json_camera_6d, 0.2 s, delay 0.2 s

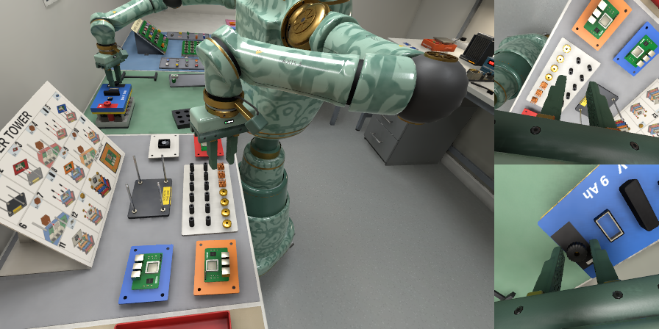R -538 -338 1115, -9 76 65, -28 60 -74, 34. L -52 -10 560, -9 75 66, -87 27 -42, 28. Base. Camera 1488, 9 -75 -65
{"right": {"position": [-0.538, -0.338, 1.115], "rotation": [0.954, 0.252, -0.160, -0.285, 0.605, -0.744], "gripper": 0.034}, "left": {"position": [-0.052, -0.010, 0.560], "rotation": [0.488, 0.608, -0.627, -0.869, 0.266, -0.418], "gripper": 0.028}, "base": [0.000, 0.000, 0.000]}

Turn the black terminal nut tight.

{"right": {"position": [-0.538, -0.338, 1.115], "rotation": [0.955, 0.251, -0.160, -0.283, 0.605, -0.744], "gripper": 0.022}, "left": {"position": [-0.052, -0.010, 0.560], "rotation": [0.488, 0.608, -0.627, -0.869, 0.266, -0.418], "gripper": 0.028}, "base": [0.000, 0.000, 0.000]}
